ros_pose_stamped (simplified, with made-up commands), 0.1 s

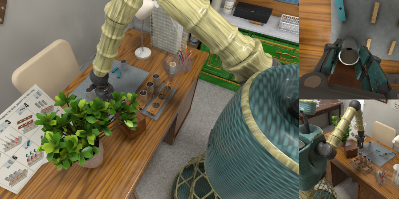R 724 -158 83, 0 0 -100, -38 -93 0, 38. Base. Camera 296 335 942, 21 -56 -80, -95 -32 -3
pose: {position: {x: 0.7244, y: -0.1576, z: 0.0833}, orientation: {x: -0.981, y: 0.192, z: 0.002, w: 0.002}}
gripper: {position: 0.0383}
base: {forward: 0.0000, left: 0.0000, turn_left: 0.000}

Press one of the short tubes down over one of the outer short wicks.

pose: {position: {x: 0.7243, y: -0.1581, z: 0.0875}, orientation: {x: -0.982, y: 0.191, z: 0.001, w: 0.000}}
gripper: {position: 0.0285}
base: {forward: -0.0001, left: 0.0000, turn_left: 0.000}
